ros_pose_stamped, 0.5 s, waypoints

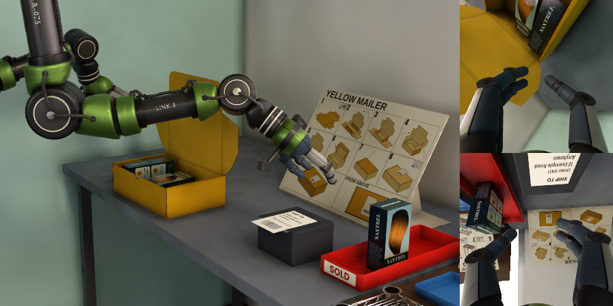R 532 -505 979, 67 -1 -74, 2 100 0, 63, tips 0 -41 145, 12 39 147, -12 39 147. L 481 160 981, 58 -41 -71, -21 76 -61, 26, tips 0 22 145, 12 -21 147, -12 -21 147. Base. Camera -445 -1479 1398, 59 76 -27, 79 -61 0
right_pose: {position: {x: 0.5320, y: -0.5047, z: 0.9794}, orientation: {x: 0.009, y: 0.933, z: -0.002, w: 0.359}}
right_gripper: {position: 0.0625}
right_thumb: {thumb_x: 0.0000, thumb_y: -0.0405, thumb_z: 0.1451}
right_index: {index_x: 0.0115, index_y: 0.0392, index_z: 0.1466}
right_middle: {middle_x: -0.0115, middle_y: 0.0391, middle_z: 0.1466}
left_pose: {position: {x: 0.4812, y: 0.1603, z: 0.9806}, orientation: {x: -0.198, y: 0.903, z: -0.282, w: 0.257}}
left_gripper: {position: 0.0256}
left_thumb: {thumb_x: 0.0000, thumb_y: 0.0218, thumb_z: 0.1452}
left_index: {index_x: 0.0115, index_y: -0.0210, index_z: 0.1466}
left_middle: {middle_x: -0.0115, middle_y: -0.0209, middle_z: 0.1469}
base: {forward: 0.0000, left: 0.0000, turn_left: 0.000}

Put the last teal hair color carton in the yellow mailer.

right_pose: {position: {x: 0.5468, y: -0.6421, z: 0.9258}, orientation: {x: 0.011, y: 0.933, z: -0.006, w: 0.359}}
right_thumb: {thumb_x: 0.0000, thumb_y: -0.0408, thumb_z: 0.1452}
right_index: {index_x: 0.0115, index_y: 0.0388, index_z: 0.1466}
right_middle: {middle_x: -0.0115, middle_y: 0.0393, middle_z: 0.1466}
left_pose: {position: {x: 0.4812, y: 0.1596, z: 0.9806}, orientation: {x: -0.198, y: 0.903, z: -0.281, w: 0.257}}
left_gripper: {position: 0.0254}
left_thumb: {thumb_x: 0.0000, thumb_y: 0.0212, thumb_z: 0.1446}
left_index: {index_x: 0.0115, index_y: -0.0211, index_z: 0.1468}
left_middle: {middle_x: -0.0115, middle_y: -0.0208, middle_z: 0.1470}
